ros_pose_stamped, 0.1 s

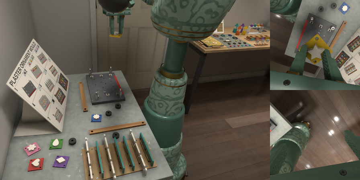R 355 -384 304, 0 0 -100, 0 -100 0, 110. L 287 72 378, -1 1 -100, 81 59 0, 30. Base. Camera 109 925 679, 7 -81 -58, -99 -14 8
right_pose: {position: {x: 0.3552, y: -0.3837, z: 0.3037}, orientation: {x: 1.000, y: 0.000, z: 0.000, w: 0.000}}
right_gripper: {position: 0.1100}
left_pose: {position: {x: 0.2871, y: 0.0715, z: 0.3779}, orientation: {x: -0.452, y: -0.892, z: -0.001, w: 0.005}}
left_gripper: {position: 0.0301}
base: {forward: 0.0000, left: 0.0000, turn_left: 0.000}

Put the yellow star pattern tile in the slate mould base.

right_pose: {position: {x: 0.3551, y: -0.3839, z: 0.3036}, orientation: {x: 1.000, y: 0.000, z: 0.000, w: 0.000}}
left_pose: {position: {x: 0.3355, y: 0.0393, z: 0.3895}, orientation: {x: -0.328, y: -0.945, z: 0.001, w: 0.001}}
left_gripper: {position: 0.0000}
base: {forward: 0.0001, left: -0.0002, turn_left: 0.000}
